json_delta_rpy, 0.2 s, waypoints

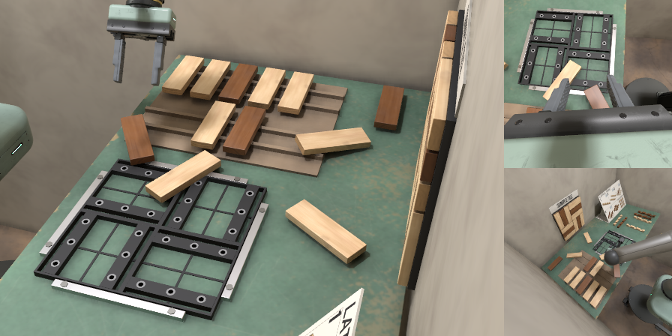R 481 79 191, 10 -66 -74, -98 -17 2, 56. Camera 954 -769 765, -23 74 -64, 96 29 -1

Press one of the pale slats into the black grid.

{"arm": {"position": {"x": 22.1, "y": 41.5, "z": -20.7}, "rotation": {"roll": 2.0, "pitch": -0.2, "yaw": -2.5}}}
